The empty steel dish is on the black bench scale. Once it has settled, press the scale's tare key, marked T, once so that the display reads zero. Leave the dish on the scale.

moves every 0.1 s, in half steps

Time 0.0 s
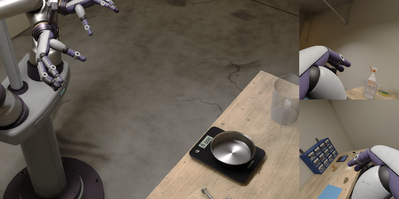C543 R434740544577548458453499412106t516488636i528615637m506616638r482616634 L450760639567541438427553456106t517512636i528385637m505384638r482384634

hold
Rt508504502i500504499m500501500
Rt541529501i502517492m500512499r500505499
Rt564563486i503527485m500527494r498516494
Rt557591463i504538471m500542482r497530486
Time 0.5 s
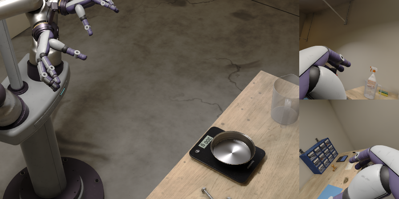C543 R434740544577548458453499412101t555511637i530630631m506627637r482621633 L450760639567541438427553456106t517512636i528385637m505384638r482384634

Rt514598448i503527477m500540477r497530483
Rt486570459m500524483r497529478
Ri500503496r499511491
Rt487510495i500498503r500504496
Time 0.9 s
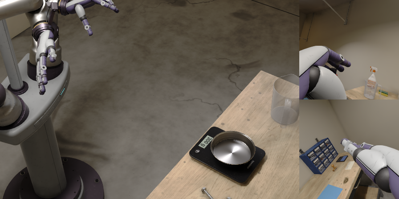C543 R434740544577548458453499412036t571608584i533656608m506665616r478656611 L450760639567541438427553456106t517512636i528385637m506384638r482384634

Rt494493507i497473523m500476517r501491508
Rt491476514i493436533m500422524r505446524
Rt480461513i491412526m500389500r509398506
Rt466452501i493425509m500398468r509390473
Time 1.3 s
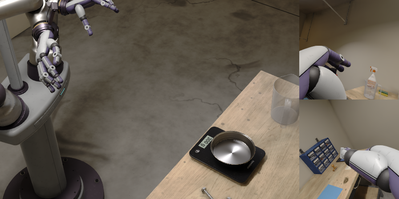C543 R434740544577548458453499412000t557591597i527600641m505596640r483605635 L450760639567541438427553456106t517512636i528385637m505384638r482384634

Rt467459492r506428460
Rt478473492
Rt489489495i500497499m500494490r500494490
Rt497498497i500497499r500496491
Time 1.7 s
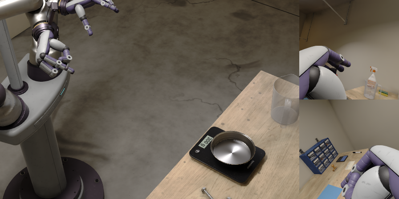C543 R434740544577548458453499412000t525550590i523557639m506538601r489533596 L450760639567541438427553456106t517512636i528385637m505384638r482384634

R511504498498498501500t498499498i500495498
R527508497493492504500
R547516495489488509500i500497499r500500498
R563524494486482512500
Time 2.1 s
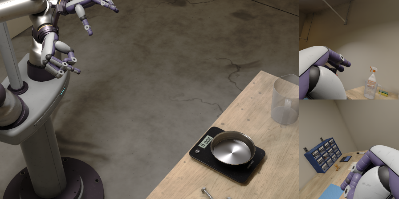C543 R440742543578549460458493410000t524549589i522552637m505536599r489530589 L450760639567541438427553456106t517512636i528385637m505384638r482384634

R578534492484478513500
R585540492481476515500
R588548492479474516500
R587554493479474516500
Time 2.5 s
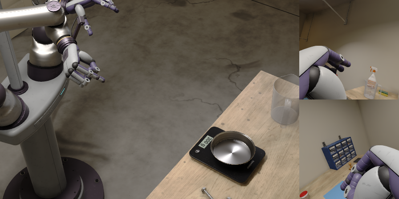C543 R459751542578553467476477406000t524549588i522552637m506536599r489531589 L450760639567541438427553456106t517512636i528385637m505384638r482384634

R585556494479474516500
R582560494479472516500
R581562492479472516500
R579564493479474516500
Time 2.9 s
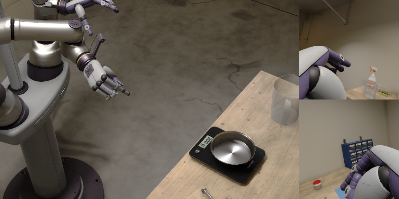C543 R475763541578557474496462407000t524549588i522552637m506536599r489531589 L450760639567541438427553456106t517512636i528385637m505384638r482384634

R578568494479474516500
R578570494479474516500
R575570494479474516500
R573572495479472516500
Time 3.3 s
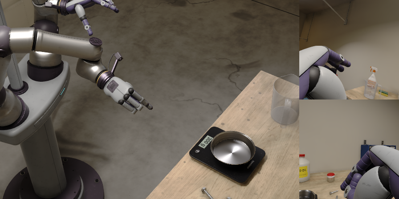C543 R494780539574564480522448417000t524549588i522552637m505536599r489531589 L450760639567541438427553456106t517512636i528385637m505384638r482384634

R572572493481472515500
R572574493481474515500
R571574492479474516500
R571574492479474516500
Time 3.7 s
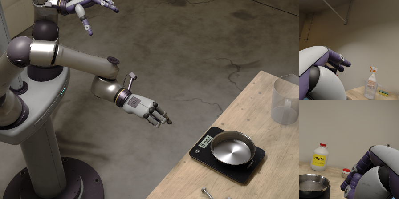C543 R509797538569571485545441433000t524549589i522552637m505536599r489531589 L450760639567541438427553456106t517512636i528385637m505384638r482384634

R566572490481476515500
R561564491482478512500
R554556491483480511500
R545546492487482509500
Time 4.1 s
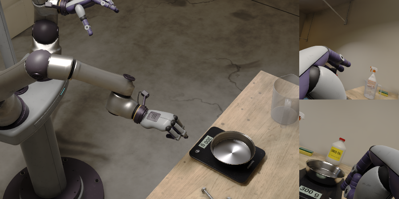C543 R522812536563576486562439450000t524549589i522552637m506536599r489531589 L450760639567541438427553456106t517512636i528385637m505384638r482384634

R535534491490486507500
R526524492493490504500
R516514495497494502500
R507506500498498501500
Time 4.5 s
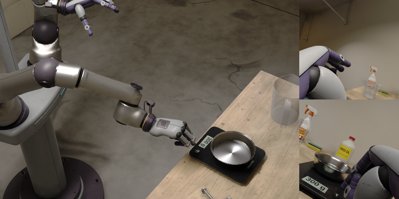C543 R528818535561578487568439459000t524549589i522552637m505536599r489531589 L450760639567541438427553456106t517512636i528385637m505384638r482384634

R503500501
hold
hold
R502500499
R506502498
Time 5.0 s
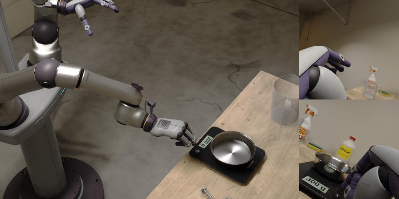C543 R529818534561578486568439459000t524549589i522552637m506536599r489531589 L450760639567541438427553456106t517512636i528385637m505384638r482384634

R508506497
R508506497
R508506497
R506508498
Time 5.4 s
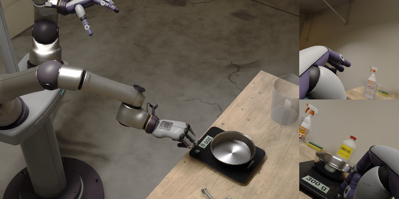C543 R530819534561578487568439459000t524549589i522552637m505536599r489531589 L450760639567541438427553456106t517512636i528385637m506384638r482384634

R505508497
R505506497
R505508497
R503510498
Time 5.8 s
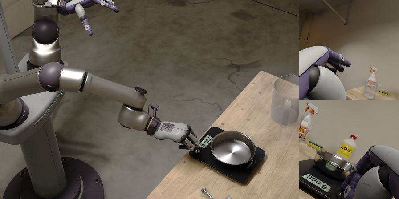C543 R531821533561578487568439459000t524549589i522552637m506536599r489531589 L450760639567541438427553456106t517512636i528385637m506384638r482384634

R502510499
R500510500
R500510500
R502508499
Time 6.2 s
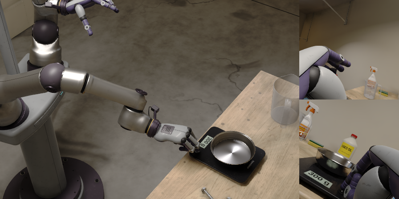C543 R532824533561578487568439459000t524549589i522552637m506536599r489531589 L450760639567541438427553456106t517512636i528385637m505384638r482384634

R500508500
R500510500
R500510500i500498499
R500510500
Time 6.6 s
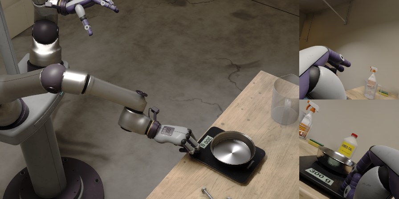C543 R532825533562578486568439459000t524549589i522552637m505536599r489531589 L450760639567541438427553456106t517512636i528385637m506384638r482384634

R500512500
R501514502i500499500
R500500500i500498500
Ri500497499
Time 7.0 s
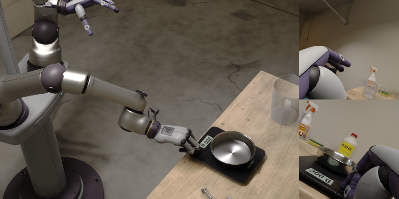C543 R532825533562578486568439459000t524549588i522552637m506536599r489531589 L450760639567541438427553456106t517512636i528385637m506384638r482384634

Ri500499500
hold
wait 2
R501488502
R498472501
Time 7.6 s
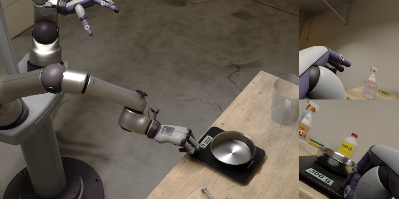C543 R532825533561578487568439459000t524549588i522552637m506536599r489531589 L450760639567541438427553456106t517512636i528385637m506384638r482384634

R491454504
R480440506
R463432513
R444430517
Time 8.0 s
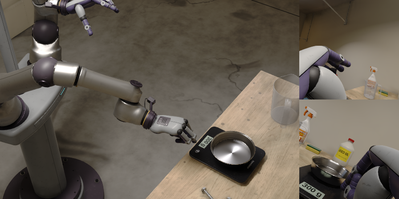C543 R527812535562578486568439459000t524549588i522552637m505536599r489531589 L450760639567541438427553456106t517512636i528385637m506384638r482384634

R429434523
R418444525
R413452528
R415462527
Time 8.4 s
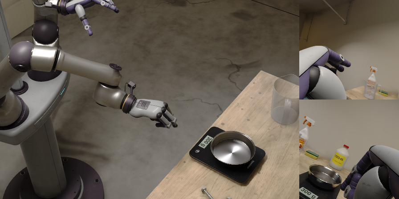C543 R510799540562577486568439459000t524549588i522552637m506536599r489531589 L450760639567541438427553456106t517512636i528385637m506384638r482384634

R424470523
R437478520
R455486515
R471490510
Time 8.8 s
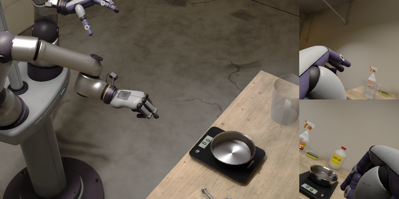C543 R496793545562577486568439459000t524549588i522552637m506536599r489531589 L450760639567541438427553456106t517512636i528385637m505384638r482384634

R483496504
hold
hold
hold
Rt499500502i500504501m500500501
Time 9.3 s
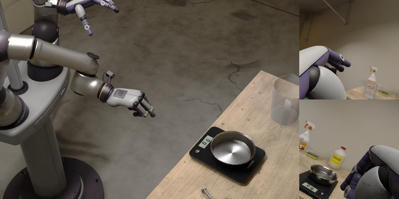C543 R494793545561578486568439459000t524549588i522552637m506536599r489531589 L450760639567541438427553456106t517512636i528385637m505384638r482384634

Rt499498517i501516504m500507507r500502506
Rt496481541i503538505m500524527r499513525
Rt494450546i505549502m500555538r497543543
Rt494444531i504545497m500564530r494576539
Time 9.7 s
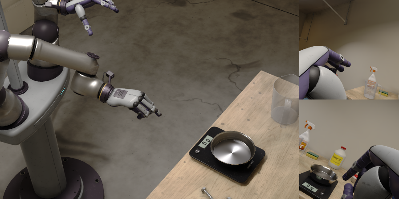C543 R494793545561578486568439459004t521542617i525576642m505549615r489537604 L450760639567541438427553456106t517512636i528385637m505384638r482384634

Ri503526496m500549514r494570521
Rt499479498i501514496
Rt500492498m500516500r498518498
Rm500510500
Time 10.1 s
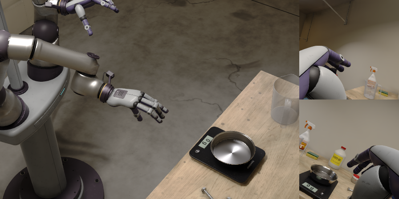C543 R494793545561578486568439459105t517489636i528613638m506608638r483613634 L450760639567541438427553456106t517512636i528385637m506384638r482384634

hold
Ri500501500
hold
hold
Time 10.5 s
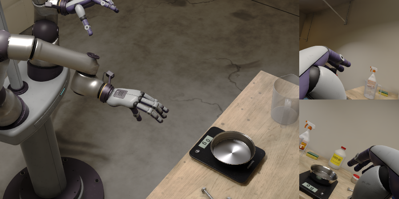C543 R494793545561578486568439459106t517488636i528615637m505615638r482616634 L450760639567541438427553456106t517512636i528385637m506384638r482384634

hold
hold
hold
hold
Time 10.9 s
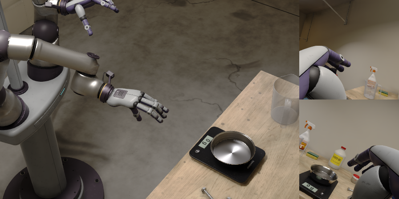C543 R494793545561578486568439459106t517488636i528615637m505615638r482616634 L450760639567541438427553456106t517512636i528385637m506384638r482384634

hold
hold
hold
hold
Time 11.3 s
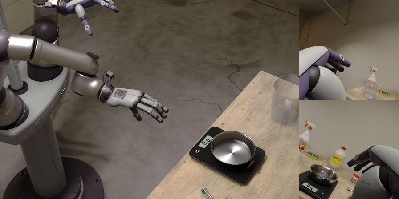C543 R494793545561578486568439459106t517488636i528615637m506615638r482616634 L450760639567541438427553456106t517512636i528385637m505384638r482384634

done
